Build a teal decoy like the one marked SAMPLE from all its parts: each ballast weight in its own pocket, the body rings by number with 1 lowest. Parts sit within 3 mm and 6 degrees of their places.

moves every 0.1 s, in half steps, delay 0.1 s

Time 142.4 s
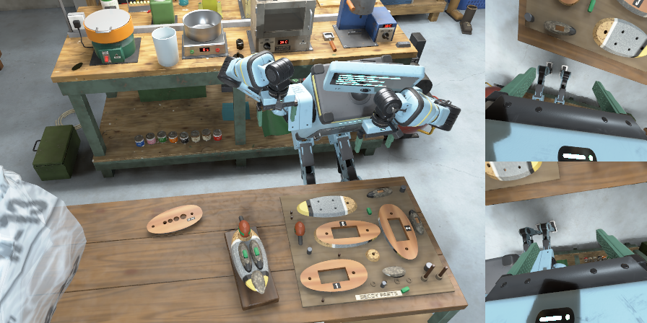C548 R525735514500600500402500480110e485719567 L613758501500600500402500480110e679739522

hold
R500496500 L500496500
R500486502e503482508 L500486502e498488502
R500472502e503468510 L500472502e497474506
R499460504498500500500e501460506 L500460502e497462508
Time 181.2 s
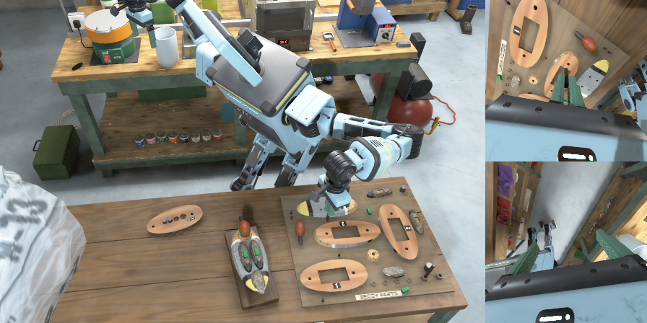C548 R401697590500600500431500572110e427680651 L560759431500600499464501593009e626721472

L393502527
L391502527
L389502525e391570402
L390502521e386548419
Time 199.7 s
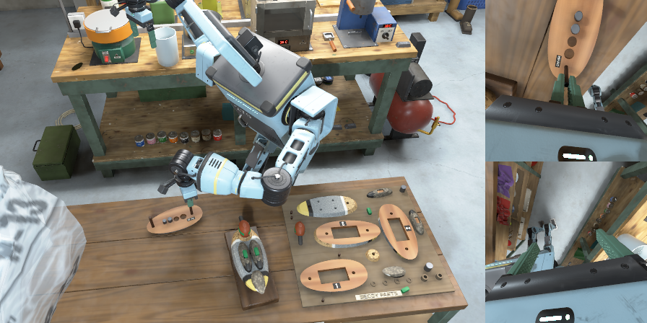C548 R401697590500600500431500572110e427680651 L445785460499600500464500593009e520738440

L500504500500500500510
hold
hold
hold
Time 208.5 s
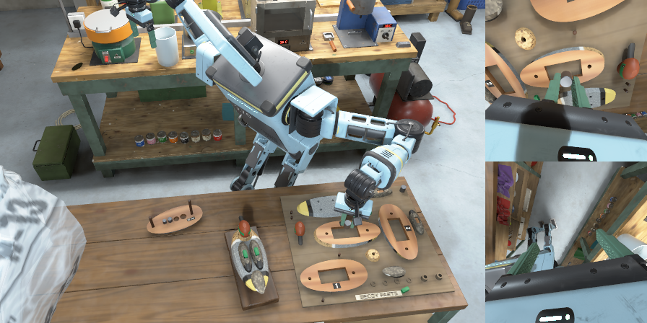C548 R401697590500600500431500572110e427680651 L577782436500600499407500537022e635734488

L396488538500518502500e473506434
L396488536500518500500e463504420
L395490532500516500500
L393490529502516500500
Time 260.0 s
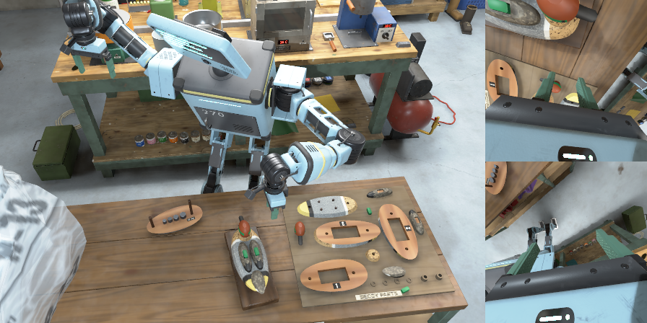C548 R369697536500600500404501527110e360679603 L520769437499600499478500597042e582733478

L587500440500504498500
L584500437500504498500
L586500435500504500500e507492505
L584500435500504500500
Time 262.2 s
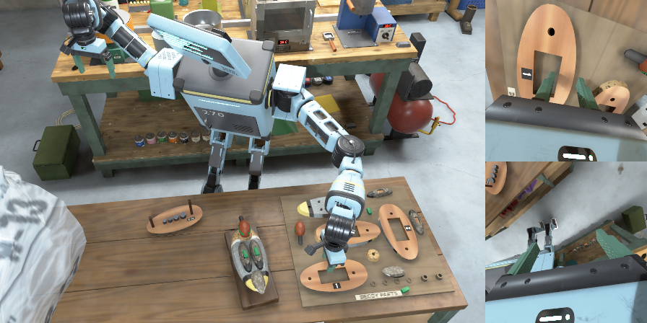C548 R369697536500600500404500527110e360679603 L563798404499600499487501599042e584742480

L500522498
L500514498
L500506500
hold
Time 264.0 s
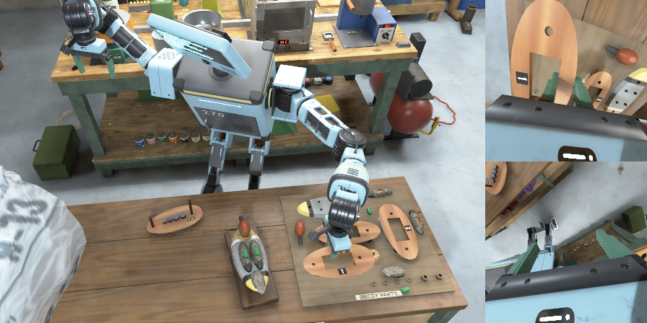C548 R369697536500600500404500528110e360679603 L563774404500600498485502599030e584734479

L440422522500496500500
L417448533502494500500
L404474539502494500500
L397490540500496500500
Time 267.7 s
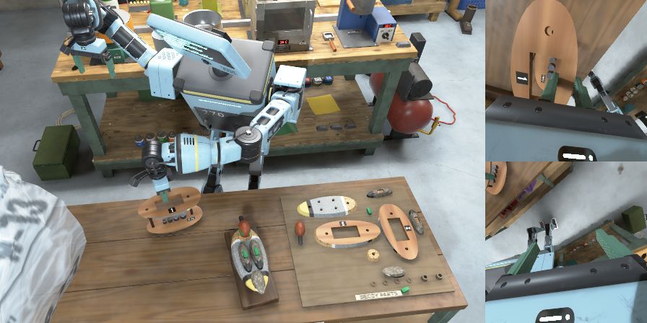C548 R369697536500600500404500527110e360679603 L423777462499600500463500593030e499729478

L502516502
L500514500500498500500
L500518500
L500522500
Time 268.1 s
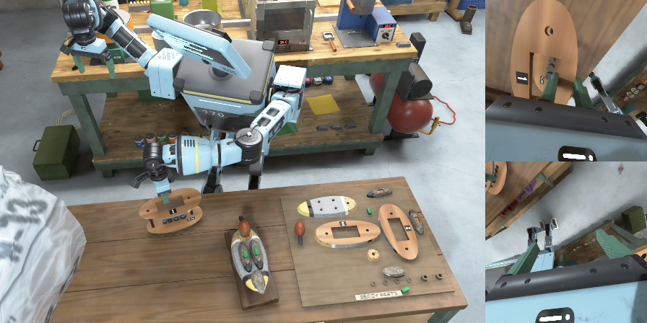C548 R369697536500600500404500527110e360679603 L423780462499600500462500593030e499731477

L500524500
L500522500
L500524500
L502528500
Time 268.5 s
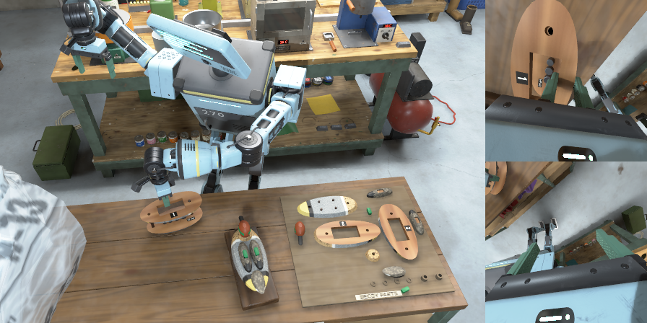C548 R369697536500600500404500527110e360679603 L423785462499600500462500592030e499734477

L500532500
L500538500
L500540500
L500538500
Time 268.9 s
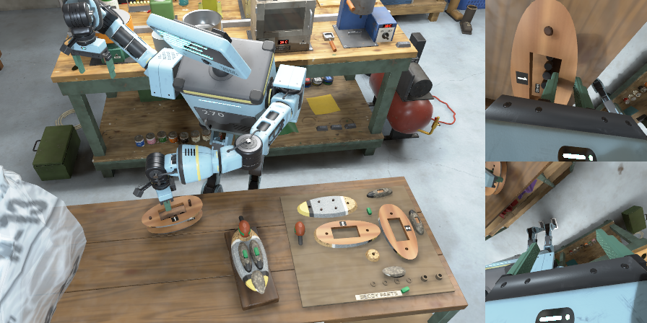C548 R369697536500600500404500527110e360679603 L423793462500600500462500592030e499739477

L500534500498502500500
L502530500e500508500
L502518502500500500500
L500504500
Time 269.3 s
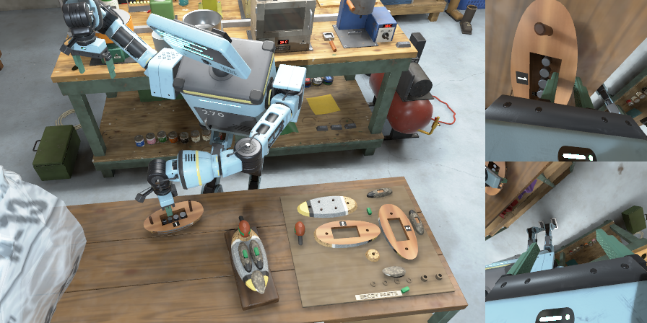C548 R369697536500600500404500527110e360679603 L423800462500600499463500593030e499742477

hold
hold
hold
L500500500500500500514
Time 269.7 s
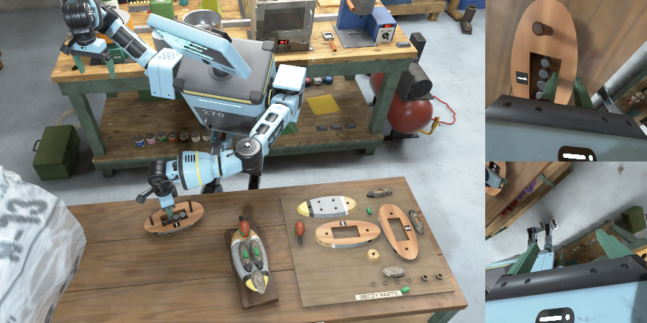C548 R369697536500600500404500527110e360679603 L423800462500600500462500593030e499742477

L500500500500500500506
hold
hold
L500498500
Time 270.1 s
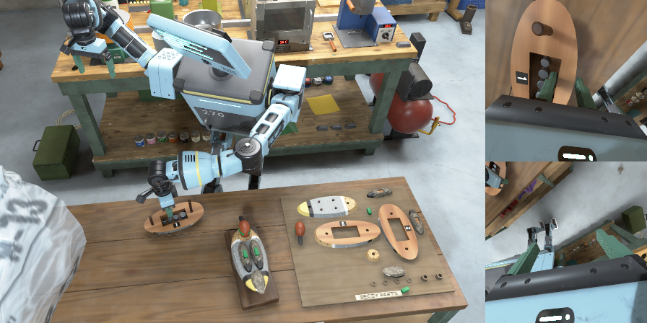C548 R369697536500600500404500527110e360679603 L423800462500600500462500593036e499742477

L500484500
L500464500
L500440500500496500500
L500418500500494500500
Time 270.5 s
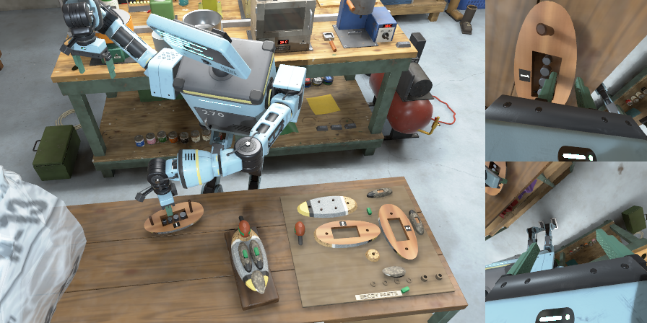C548 R369697536500600500404500527110e360679603 L423797462500600500462500593036e499740477

L508404499500492500500
L521402497500490500500e519444493
L550422491500484500500e547452480
L581452487500480500500e581474467
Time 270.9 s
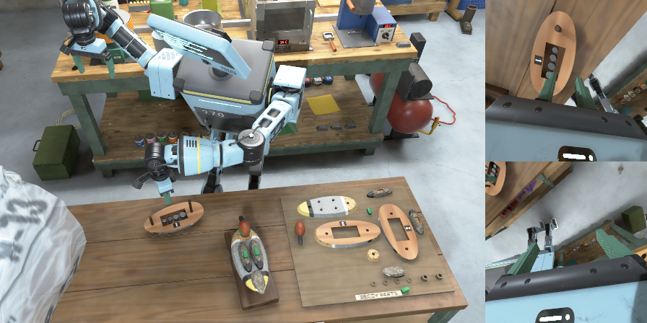C548 R369697536501600500404500528110e360680603 L425777462499600499457500590036e502729476

L599480484502480500500e602494464
L607502485502482498500e607508469
L607508485500482500500e604506476
L607516487502482498500e605512484
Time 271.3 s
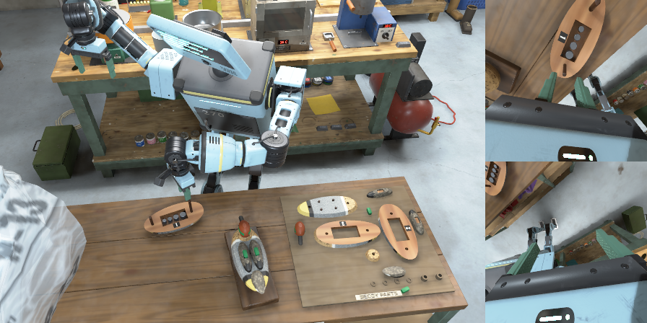C548 R369697536501600500404501527110e360680603 L448771458499600499443500582036e528727468

L607514485502482500500e604508492
L609518485502480498500
L605512484500482498500
L605512486500482500500
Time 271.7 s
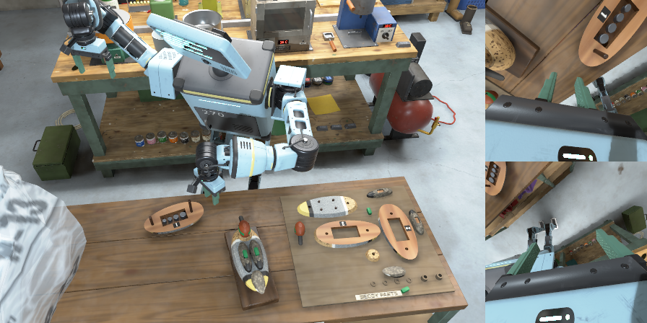C548 R369697536500600500404500527110e360679603 L469773455499600500433500574036e545729467

L607512487500482500500
L607514485500482498500
L605512484502482498500e589506531
L605510486502482500500e586504536
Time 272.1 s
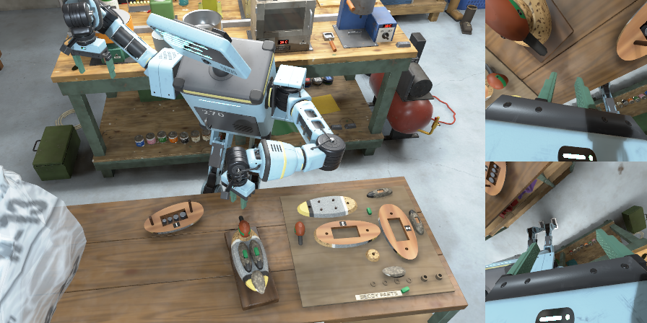C548 R369697536501600500404501528110e360680603 L495777451499600499422500563036e572732473

L605510486500482500500e583506542
L605512484500482500500e580504548
L605512484500482500500
L607514485500482498500
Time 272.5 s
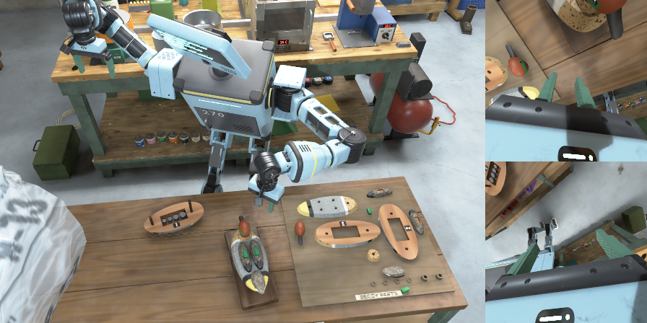C548 R369697536500600500404500527110e360679603 L519779448499600500414499551036e590733484

L607512485500482498500
L605512486500482500500
L605512486500482500500
L607512485500482498500
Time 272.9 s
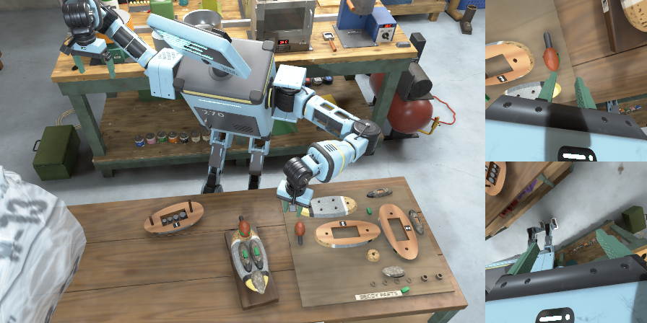C548 R369697536501600500404501527110e360679603 L539781445499600499409499541036e600735492

L605510484500482498500
L605510484500482500500
L605512484500482500500
L605512486500482500500
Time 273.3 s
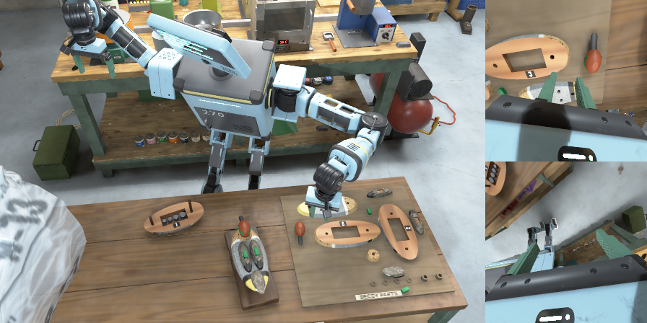C548 R369697536501600500404501527110e360679603 L562784441499600500404499528036e609736503

L605512486500482500500
L607512485500482498500
L603512484498482498500
L605512484498482500500
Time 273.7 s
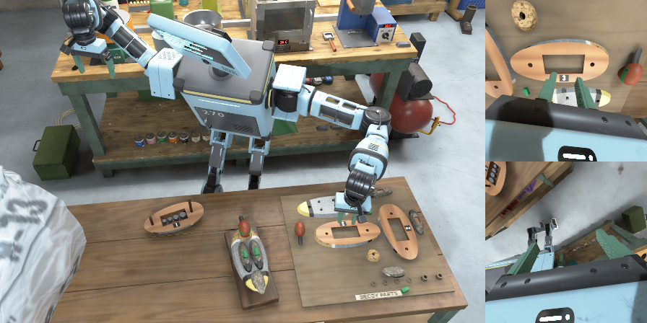C548 R369697536500600500404500527110e360679603 L589787437499600500401499512036e614737511

L607512485500482500500
L605514486500482498500
L599518486500482498500e499494492
L585522488500482500500e492496485
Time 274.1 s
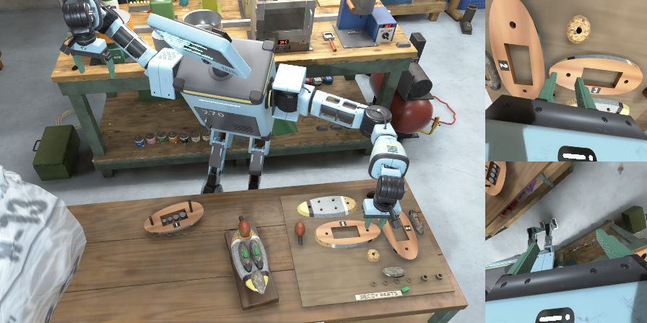C548 R369697536500600500404500527110e360679603 L612790434499600500400499499036e614736511

L558524490498488500500
L529528496498494498500
L510516497
L502506498
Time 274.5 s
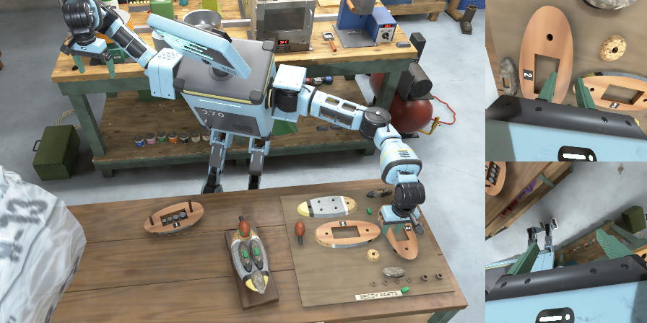C548 R369697536500600500404500527110e360679603 L623795432499600499400499491036e613737510

L500502500
hold
hold
hold
L500512498
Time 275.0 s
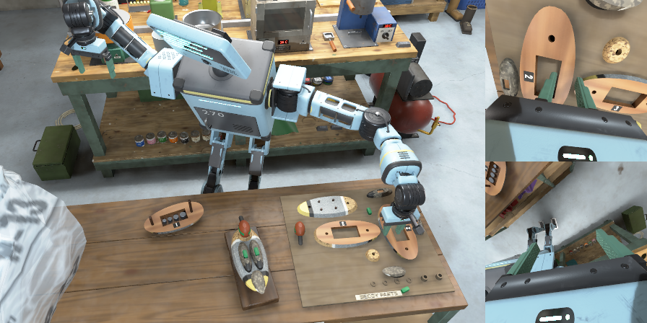C548 R369697536500600500404500527110e360679603 L623796432499600499400499491036e613737510

L498526498
L498530498
L500526500
L500516500
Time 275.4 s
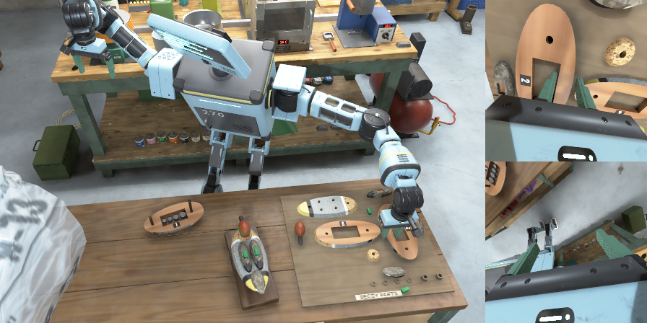C548 R369697536500600500404500527110e360679603 L623800432500600499400499491036e613738509

L500506500
L500502500
L500502500500500500486
L500500500
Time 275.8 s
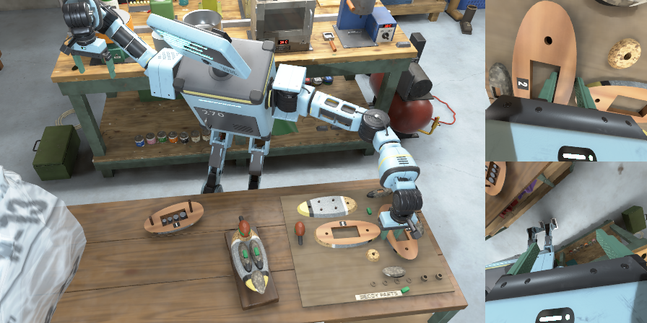C548 R369697536500600500404500527110e360679603 L623802432499600499400499491035e613739509

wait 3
L500500500500500500490
hold
hold
L500482500
L500462500500502500500
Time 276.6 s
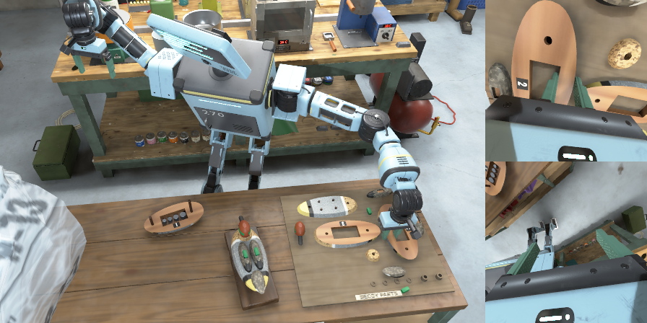C548 R369697536500600500404500527110e360679603 L623803432499600499400499491029e613739509

L500436500500506500500
L498412500500508500500
L494398501502508500500
L486396502502508500500
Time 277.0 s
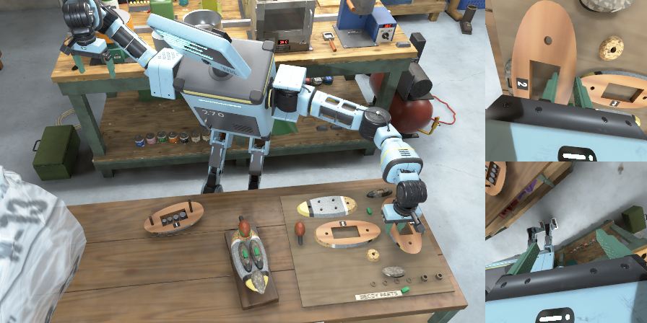C548 R369697536500600500404500527110e360679603 L623786432499600499400499495029e613735509

L461406503502512500500
L434422507500516500500
L412450510500520498500
L399476514502520500500
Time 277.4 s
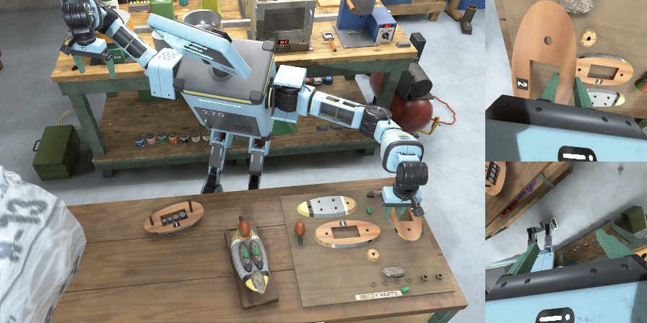C548 R369697536500600500404500527110e360679603 L612767433499600499400499505029e613733509

L393488515502518502500e500496498
L391494515500516502500e499494494
L389496515500518500500e492496485
L389498515502518500500e486496474
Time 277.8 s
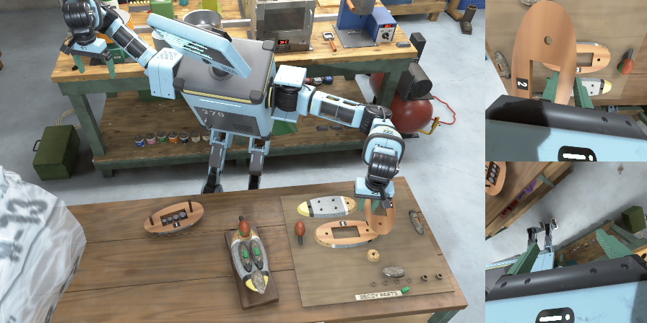C548 R369697536500600500404500527110e360679603 L592765436499600499402500517029e612732509

L389496513502518502500e482494471
L389494513500518502500e478492467
L391496515500516500500
L391496515502518500500
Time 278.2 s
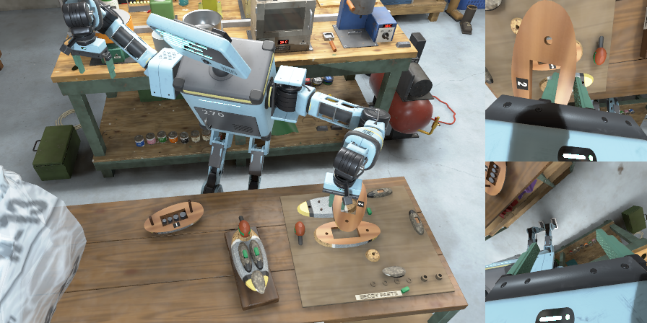C548 R369697536500600500404500527110e360679603 L568763440500600499405500531029e609731503

L391496515502518502500
L393496515500516502500
L393494513500516500500e454486453
L391494513500518500500
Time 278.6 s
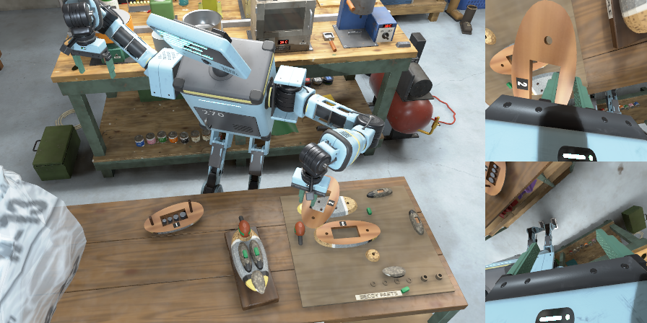C548 R369697536500600500404500527110e360679603 L544763443499600500410499543029e600730493

L391494515500518500500
L391496515500518500500
L393494513500518502500e428486454
L391494515500518502500e423484457
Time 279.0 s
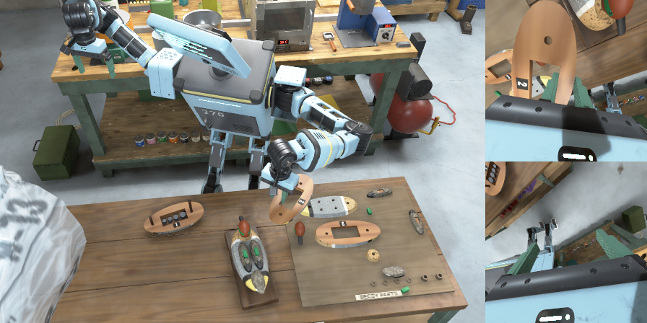C548 R369697536500600500404500527110e360679603 L520761447500600500416500555029e587727481

L391494515500516500500e419486460
L393494515500516500500
L391494513500518500500
L391494513500518500500
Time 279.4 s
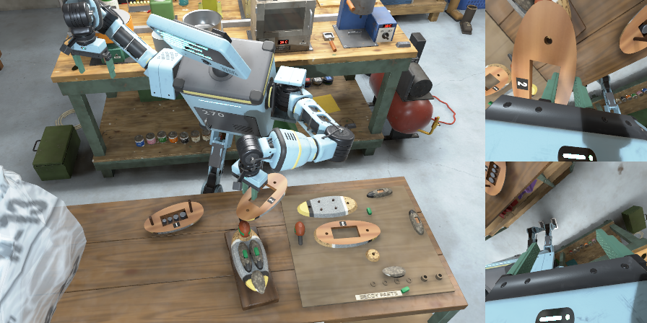C548 R369697536500600500404500527110e360679603 L496760450500600500424500565029e568724472

L393494515500518502500
L393494515500518502500e405488489
L391494515498516500500e398482496
L393494515498516500500e399488502
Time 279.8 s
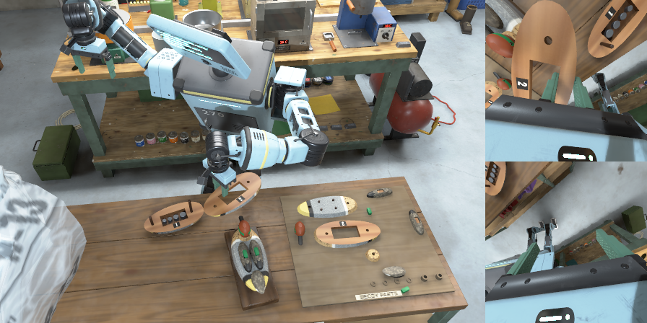C548 R369697536500600500404500527110e360679603 L469759454499600501435499576029e541721468

L393496515500518502500e398494508
L391494513500518502500e395488516
L391492513498518500500
L393498515498518500500
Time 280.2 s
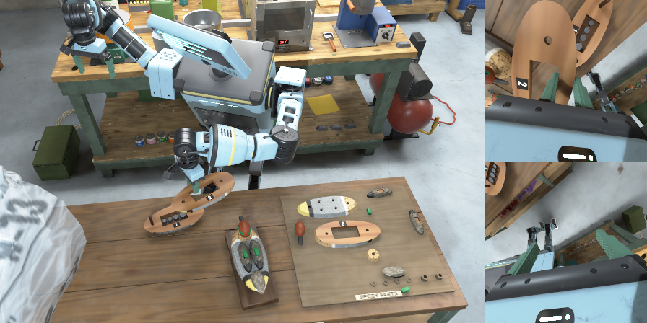C548 R369697536500600500404500527110e360680603 L445758457499600501446499584029e517719471

L397516514500518502500
L407538513500520502500
L432564509498516500500
L461578505498512500500e464534515
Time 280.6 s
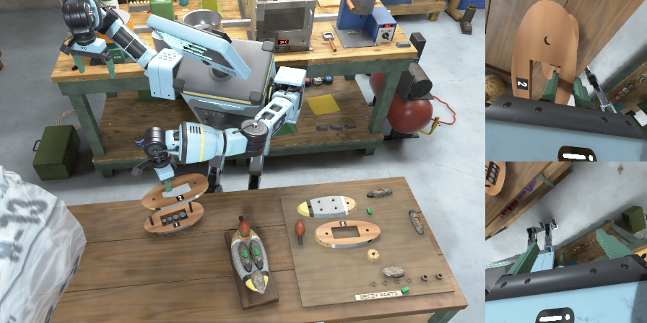C548 R369697536500600500404500527110e360680603 L424763461500600501458499591029e497724480

L484568500
L496546499500504502500
L502524500
L502508498
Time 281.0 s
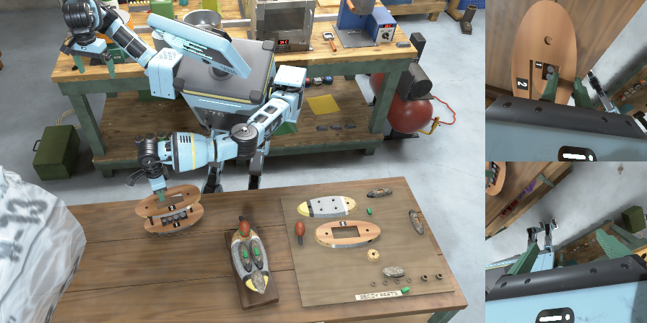C548 R369697536500600500404500527110e360679603 L420775461499600500462499593029e495728480

hold
L500500500
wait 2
L500508500
L500516500
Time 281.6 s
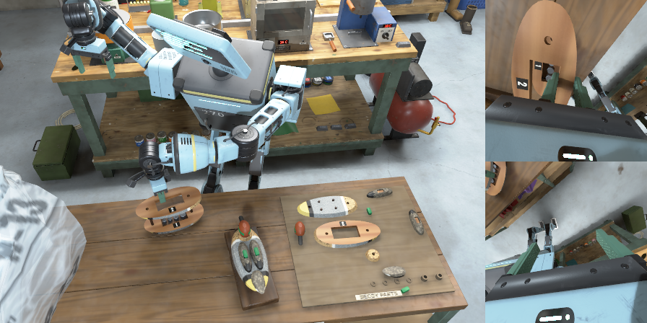C548 R369697536500600500404500527110e360679603 L421777461499600500463499593029e496729479

L500516500500500498500
L500514500
L500518502
L502524500
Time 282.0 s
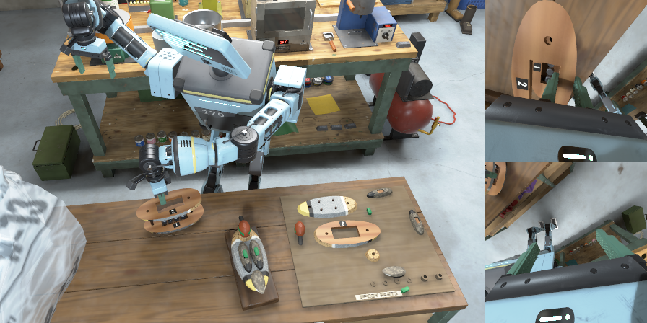C548 R369697536500600500404500527110e360679603 L420780461500600500463500593029e495731480

L500524498
L500524500
L500526502
L500530500
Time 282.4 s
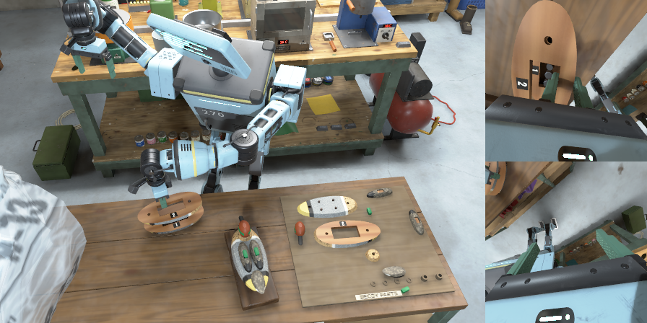C548 R369697536500600500404500527110e360679603 L421786461500600500463500593029e496735479

L500536500
L500540500
L500536500
L500530500e500510500
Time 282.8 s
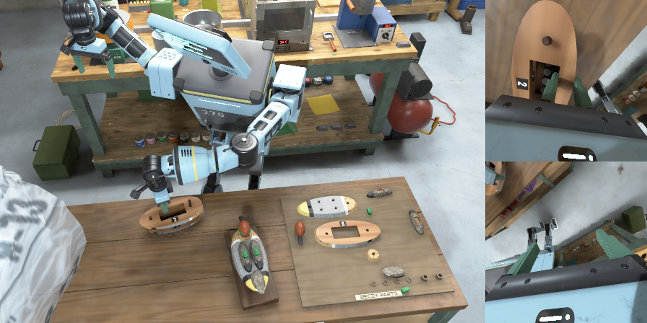C548 R369697536500600500404500527110e360679603 L421794461500600500462500593029e496740479

L500516500
L500504500
hold
hold
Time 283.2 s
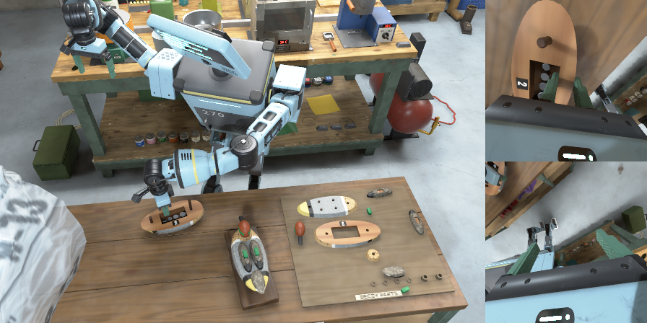C548 R369697536500600500404500527110e360680603 L421797461500600500462500593029e496740479

L500500500500500500515
L500500500500500500506
hold
hold
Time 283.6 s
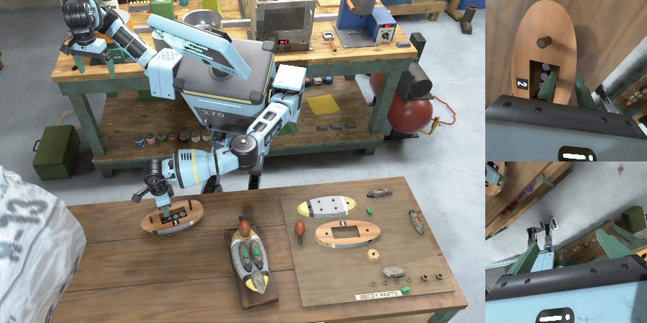C548 R369697536500600500404500527110e360680603 L421797461500600500462500593035e496740479

L500492500
L500474500
L500448500500494500500
L500422500500486500500
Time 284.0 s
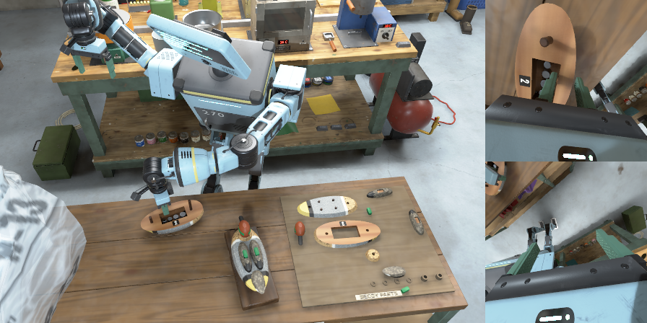C548 R369697536500600500404500527110e360680603 L421791461500600500461500592035e496737479

L510416497500480500500
L529430498500478500500e532458484
L543452496500476500500
L551472495500470500500
